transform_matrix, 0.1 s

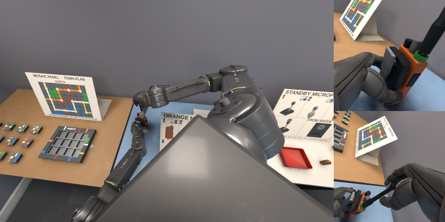R 442 -206 240, 16 2 -99, 99 7 16, 25, tips 13 22 104, 20 59 106, 5 59 105, -8 34 52, -18 33 47. L 458 -184 48, 28 -78 -56, -94 -33 -1, 51, tips 13 -8 104, 20 -72 105, 5 -72 105, -9 -36 47, -18 -35 42. Base. Head -45 57. Camera 100 -51 738, 38 -39 -84, -71 -70 0
right matrix: -0.068 0.985 0.158 0.442 0.998 0.067 0.016 -0.206 0.005 0.159 -0.987 0.240; gripper: 0.025; thumb: 0.013 0.022 0.104; index: 0.020 0.059 0.106; middle: 0.005 0.059 0.105; ring: -0.008 0.034 0.052; little: -0.018 0.033 0.047
left matrix: 0.182 -0.943 0.280 0.458 -0.527 -0.334 -0.782 -0.184 0.830 -0.005 -0.558 0.048; gripper: 0.051; thumb: 0.013 -0.008 0.104; index: 0.020 -0.072 0.105; middle: 0.005 -0.072 0.105; ring: -0.009 -0.036 0.047; little: -0.018 -0.035 0.042
base: 0.000 0.000 0.000
head: -0.791 0.995

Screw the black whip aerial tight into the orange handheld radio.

right matrix: -0.068 0.985 0.157 0.443 0.998 0.067 0.016 -0.206 0.005 0.158 -0.987 0.239; gripper: 0.024; thumb: 0.013 0.021 0.104; index: 0.019 0.058 0.105; middle: 0.005 0.058 0.105; ring: -0.008 0.033 0.054; little: -0.018 0.033 0.048
left matrix: 0.186 -0.942 0.278 0.458 -0.529 -0.335 -0.780 -0.184 0.828 -0.002 -0.561 0.044; gripper: 0.037; thumb: 0.013 -0.045 0.094; index: 0.018 -0.053 0.103; middle: 0.005 -0.053 0.101; ring: -0.009 -0.036 0.046
head: -0.788 0.994
